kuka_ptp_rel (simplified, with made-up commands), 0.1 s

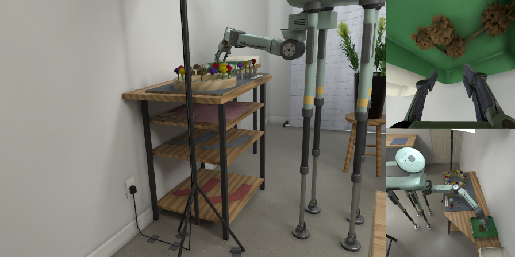R joints 4 101 92 59 -81 -61 -33, 889 -456 934, 50 -36 -79, 58 82 0, 56. Torso joints 606. Base. Camera -249 1802 1130, 51 -81 -28, -85 -52 -6

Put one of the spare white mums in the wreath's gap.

PTP_REL {A1 -0.81, A2 2.28, A3 -0.23, A4 0.51, A5 -2.86, A6 -2.06, A7 0.96}
